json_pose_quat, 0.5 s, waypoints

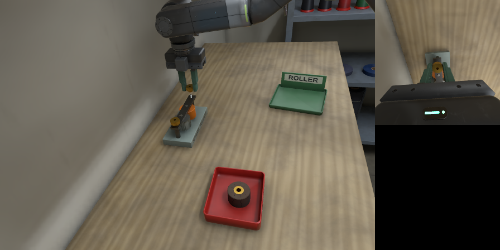R 770 -52 107, 0 0 -100, -100 -4 0, 26. Base. Camera 461 625 526, 36 -71 -61, -93 -35 -14
{"arm": {"position": [0.770, -0.052, 0.107], "rotation": [0.001, 0.721, -0.693, 0.000], "gripper": 0.026}, "base": [0.000, 0.000, 0.000]}

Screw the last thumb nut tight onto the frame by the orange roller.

{"arm": {"position": [0.769, -0.050, 0.101], "rotation": [0.000, 0.721, -0.693, 0.000], "gripper": 0.000}}
